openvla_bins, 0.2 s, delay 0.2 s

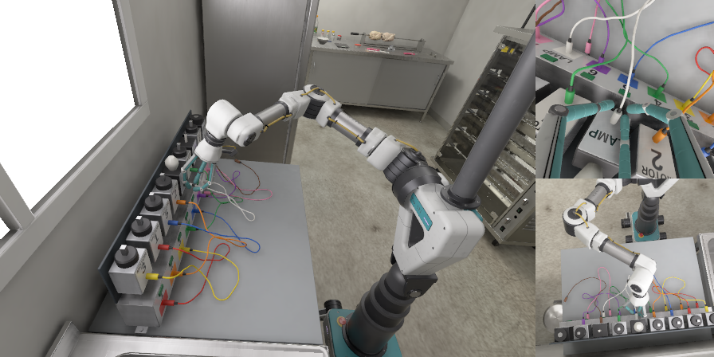R -255 26 924, -46 68 57, -10 60 -80, 19, tips 0 -27 199, 9 5 200, -9 6 200. Base. Camera 781, 9 -78 -61

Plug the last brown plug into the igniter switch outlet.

147 112 128 128 131 130 28 128 128 128 128 128 128 128 128 128 128 128 128
